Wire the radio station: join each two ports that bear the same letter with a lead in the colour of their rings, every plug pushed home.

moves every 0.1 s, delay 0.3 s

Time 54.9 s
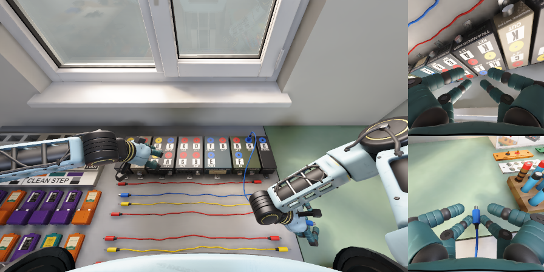C553 R586643268583556491487504401032t519476609i519524609m481514632r481488631e595565287 L454625318525587543413500550032t519524609i519476609m481484630r481516631e377554258 E500553

R489458550523521525500
R489461552523521525500
R488463554523521525500e523485463
R488466554523521525500
R487469555524521525500
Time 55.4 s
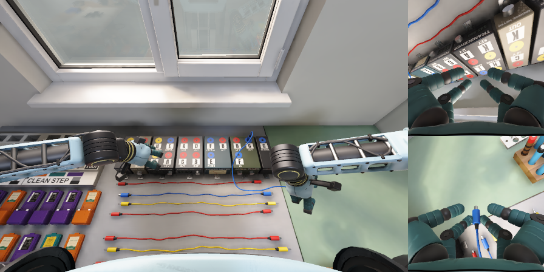C553 R581626286558581492457522413032t519476609i519524609m481514632r481488631e612547273 L454625318525587543413500550032t519524609i519476609m481484630r481516631e377554258 E500553

R487473557524521525500
R486478559524521525500
R485484561524520525500
R484494562523520525500
R484506562523520525500e499504504
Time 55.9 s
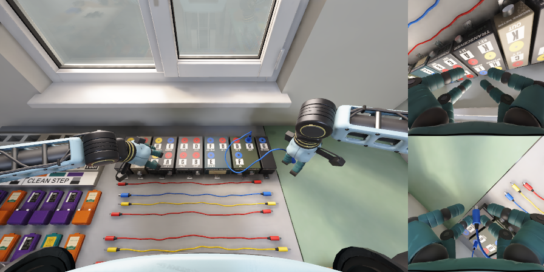C553 R575614309527596507426525438032t519476609i519524609m481514632r481488631e620543261 L454625318525587543413500550032t519524609i519476609m481484630r481516631e377554258 E500553

R485525557523521525500e498509507
R486541549523520524500e497515509
R489552535519516520500e496520511
R492555522514511515500e495520512
R495546510509506510500
